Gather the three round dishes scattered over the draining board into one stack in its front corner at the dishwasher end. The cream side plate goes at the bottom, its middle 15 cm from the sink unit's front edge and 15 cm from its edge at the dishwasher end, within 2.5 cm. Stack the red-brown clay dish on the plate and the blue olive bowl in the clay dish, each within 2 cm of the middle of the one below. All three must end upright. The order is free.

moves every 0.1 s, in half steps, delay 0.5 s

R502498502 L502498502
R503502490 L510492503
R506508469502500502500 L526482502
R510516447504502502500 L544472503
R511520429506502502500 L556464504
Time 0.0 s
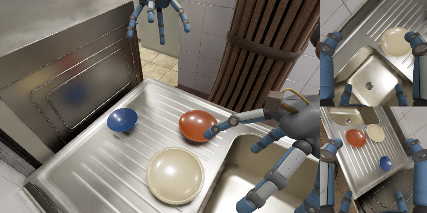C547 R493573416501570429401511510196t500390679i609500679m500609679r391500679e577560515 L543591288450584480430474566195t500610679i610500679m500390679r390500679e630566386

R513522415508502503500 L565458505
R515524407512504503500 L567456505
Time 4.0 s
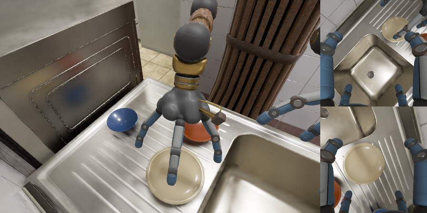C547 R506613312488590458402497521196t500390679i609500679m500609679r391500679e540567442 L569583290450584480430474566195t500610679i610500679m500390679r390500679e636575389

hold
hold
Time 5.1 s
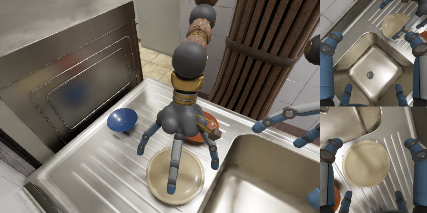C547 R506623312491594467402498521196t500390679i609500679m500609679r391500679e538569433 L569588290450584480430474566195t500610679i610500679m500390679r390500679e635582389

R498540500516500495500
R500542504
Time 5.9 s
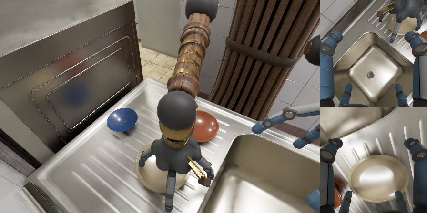C547 R505641310500600501402500521196t500390679i609500679m500610679r390500679e531551409 L569588290450584480430474566195t500610679i610500679m500390679r390500679e636582389

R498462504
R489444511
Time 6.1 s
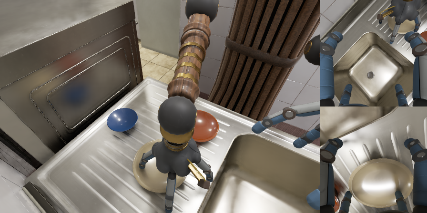C547 R505642310500600501402500521196t500390679i609500679m500610679r390500679e531551409 L570588290450584480430474566195t500610679i610500679m500390679r390500679e636582389

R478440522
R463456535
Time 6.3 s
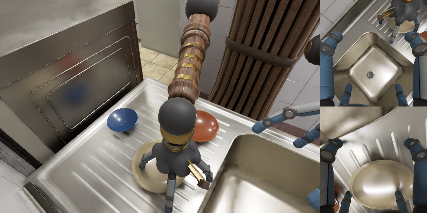C547 R505642310500600500402500521196t500390679i609500679m500610679r390500679e531551409 L569588290450584480430474566195t500610679i610500679m500390679r390500679e636582389

R453476544
R455490542
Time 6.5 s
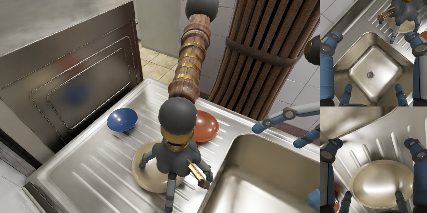C547 R505639310500600500402500521196t500390679i609500679m500610679r390500679e532552410 L569588290450584480430474566195t500610679i610500679m500390679r390500679e636582389

R462496533
R479500520
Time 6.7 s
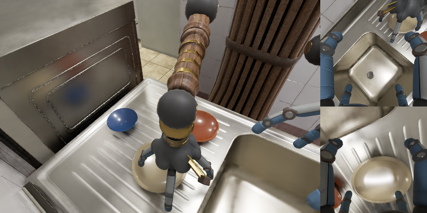C547 R503634311500600500402500521196t500390679i609500679m500610679r390500679e531554413 L569588290450584480430474566195t500610679i610500679m500390679r390500679e636582389

hold
hold
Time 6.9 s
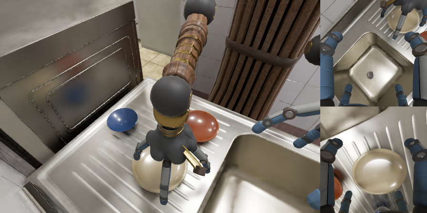C547 R498629317500600500402500521196t500390679i609500679m500610679r390500679e530557417 L569588290450584480430474566195t500610679i610500679m500390679r390500679e636582389

hold
R500514494
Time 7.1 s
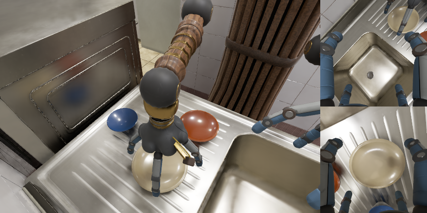C547 R494629320500600500402500521196t500390679i609500679m500610679r390500679e528558419 L569588290450584480430474566195t500610679i610500679m500390679r390500679e636582389

R497534488
R497546492
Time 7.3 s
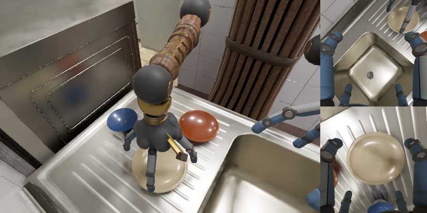C547 R493629321500600500402500521196t500390679i609500679m500610679r390500679e528558419 L569588290450584480430474566195t500610679i610500679m500390679r390500679e636582389

R500546498
R500538502
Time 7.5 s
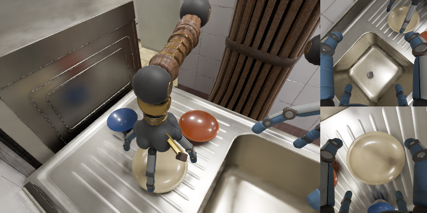C547 R493629321500600500402500521196t500390679i609500679m500610679r390500679e528558419 L570588290450584480430474566195t500610679i610500679m500390679r390500679e636582389

R500526502
R500512504
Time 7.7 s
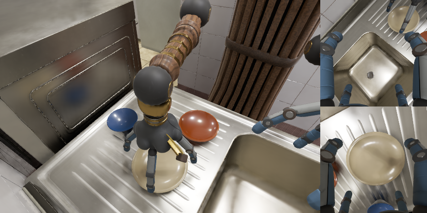C547 R493632320500600500402500521196t500390679i609500679m500610679r390500679e528557417 L570588290450584480430474566195t500610679i610500679m500390679r390500679e636582389

R500502504
hold
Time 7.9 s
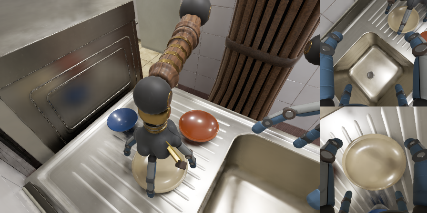C547 R492639318500600501402500521196t500390679i609500679m500610679r390500679e527555416 L569588290450584480430474566195t500610679i610500679m500390679r390500679e636582389

hold
Rt500505500i495500500m500494500r506500500
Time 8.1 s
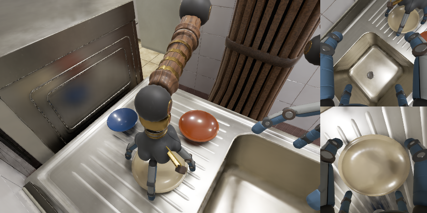C547 R492642318500600501402500521196t500390679i609500679m500610679r390500679e527555415 L569588290450584480430474566195t500610679i610500679m500390679r390500679e636582389

Rt500511500i489500500m500489500r511500500
Rt500511500i489500500m500488500r512500500
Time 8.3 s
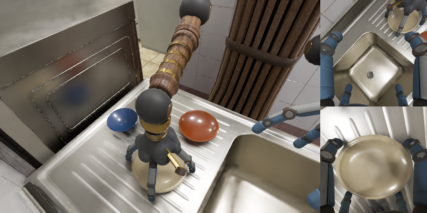C547 R492643318500600500402500521196t500390679i609500679m500610679r390500679e527555416 L569588290450584480430474566195t500610679i610500679m500390679r390500679e636582389

Rt500509500i489500500m500489500r511500500
Rt500506500i489500500m500489500r510500500
Rt500505500i496500500m500496500r504500500
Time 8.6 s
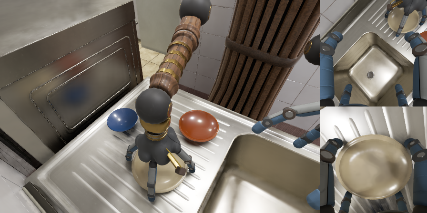C547 R492643318500600500402500521196t500392679i608500679m500608679r392500679e527555416 L569588290450584480430474566195t500610679i610500679m500390679r390500679e636582389

Rt500495500i499500500
Rt500499501i493500501m500494501r507500501
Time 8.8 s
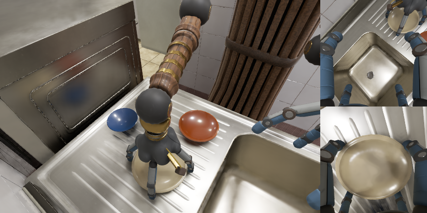C547 R492643318500600500402500521176t500402679i598500679m500598679r403500679e527555416 L569588290450584480430474566195t500610679i610500679m500390679r390500679e636582389

Rt500502502i490500502m500491502r510500502
Rm500491502
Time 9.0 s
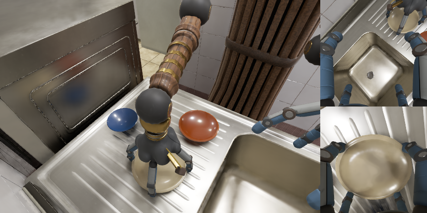C547 R492643318500600500402500521170t500404679i595500679m500594679r406500679e527555416 L569588290450584480430474566195t500610679i610500679m500390679r390500679e636582389

hold
hold
R500494502
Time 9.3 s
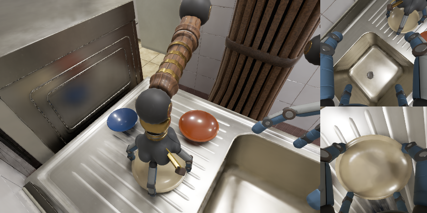C547 R492643318500600500402500521173t500402679i595500679m500594679r406500679e527555416 L569588290450584480430474566195t500610679i610500679m500390679r390500679e636582389

R500486502
R500472502
R500460504
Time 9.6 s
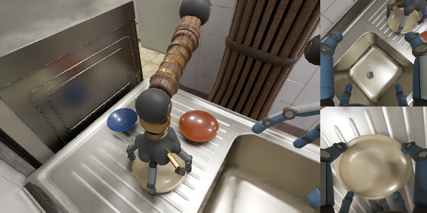C547 R492643318500600500402500521170t500402680i594499679m500592680r407499679e527555416 L569588290450584480430474566195t500610679i610500679m500390679r390500679e636582389

R500456504
R500454504
R500464502
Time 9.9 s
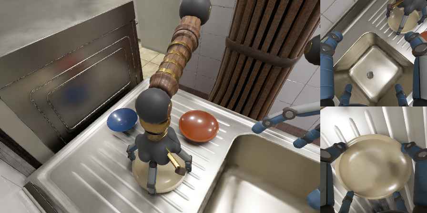C547 R492641318500600500402500521170t500402680i594499679m500592680r407499679e527555416 L569588290450584480430474566195t500610679i610500679m500390679r390500679e636582389

R500482502
hold
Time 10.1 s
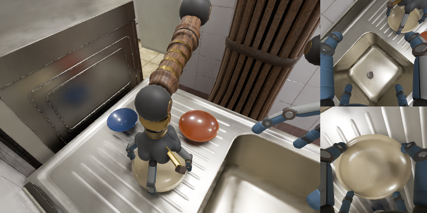C547 R492638318500600500402500521170t500402680i594499679m500592680r407499679e528556417 L569588290450584480430474566195t500610679i610500679m500390679r390500679e636582389

hold
R498488524
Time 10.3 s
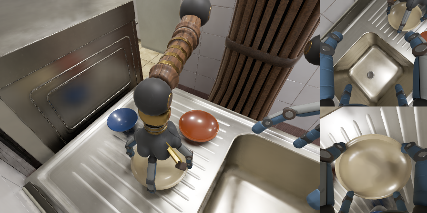C547 R492632318500600500402500521170t500402680i594499679m500592680r407499679e528556417 L569588290450584480430474566195t500610679i610500679m500390679r390500679e636582389

R496478548
R495474569
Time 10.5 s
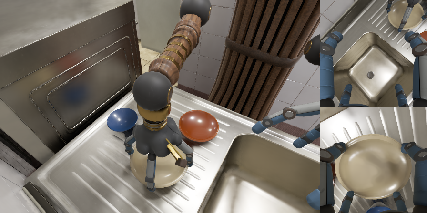C547 R492632318500600500402500521170t500402680i594499679m500592680r407499679e528556417 L569588290450584480430474566195t500610679i610500679m500390679r390500679e636582389

R494472583
R491476597
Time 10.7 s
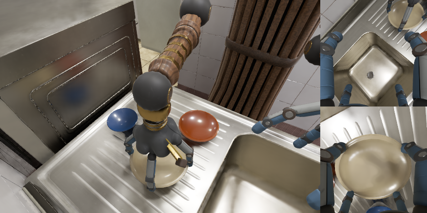C547 R492631319500600500402500521170t500402680i594499679m500592680r407499679e528556417 L569588290450584480430474566195t500610679i610500679m500390679r390500679e636582389

R490480605
R490486609
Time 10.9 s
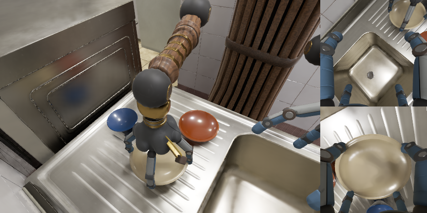C547 R492629325500600500402500521170t500402680i594499679m500592680r407499679e528560421 L569588290450584480430474566195t500610679i610500679m500390679r390500679e636582389

R491490611
R491496611
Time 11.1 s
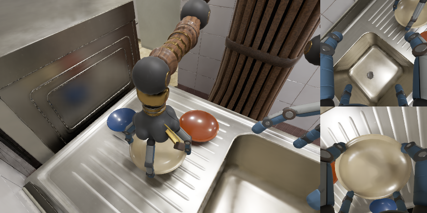C547 R491627331500600499402500521170t500402680i594499679m500592680r407499679e530565429 L569588290450584480430474566195t500610679i610500679m500390679r390500679e636582389

R491498611
R491500611
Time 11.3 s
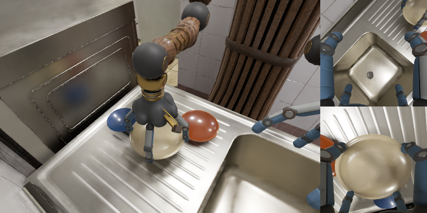C547 R490624346500600499402500521170t500402680i594499679m500592680r407499679e532570438 L569588290450584480430474566195t500610679i610500679m500390679r390500679e636582389

R490502609
R492512607
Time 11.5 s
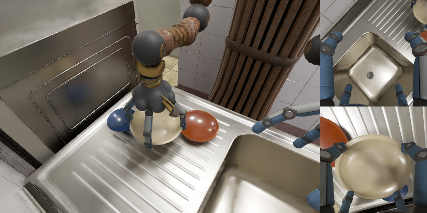C547 R489624357500600499402500521170t500402680i594499679m500592680r407499679e535574447 L569588290450584480430474566195t500610679i610500679m500390679r390500679e636582389

R492524599
R494544577
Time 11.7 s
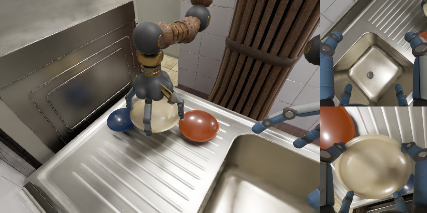C547 R488624369500600499402500521170t500402680i594499679m500592680r407499679e538577456 L569588290450584480430474566195t500610679i610500679m500390679r390500679e635582389

R496558550t500502500
R498558528 L500498502
